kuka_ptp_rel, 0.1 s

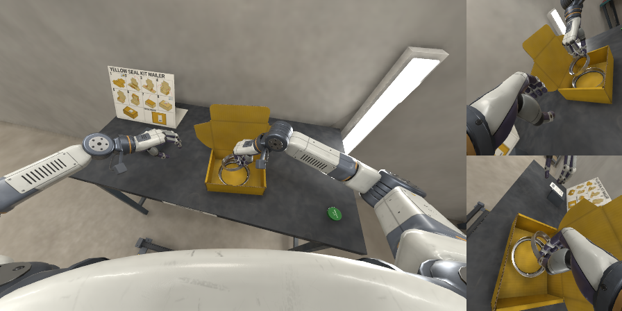R joints 47 36 -63 110 60 -64 -3, 476 -36 147, -1 -1 -100, 42 91 -1, 0, tips 16 39 123, 20 53 126, 3 50 123, -13 48 121, -28 50 109. L joints 30 73 -47 111 116 -28 -53, 502 241 202, 24 -35 -91, -52 74 -42, 46, tips 15 -16 125, 21 -77 125, 4 -77 125, -13 -78 121, -27 -80 109. Torso joints 844. Base. Head 0 54. Camera 124 1 686, 59 0 -81, 0 -100 0

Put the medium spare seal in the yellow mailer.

R: PTP_REL {A1 -1.24, A2 -0.46, A3 -0.65, A4 -1.75, A5 -0.90, A6 1.76, A7 -1.13}
L: PTP_REL {A1 -0.10, A2 0.01, A3 0.09, A4 -0.07, A5 0.20, A6 -0.04, A7 -0.21}
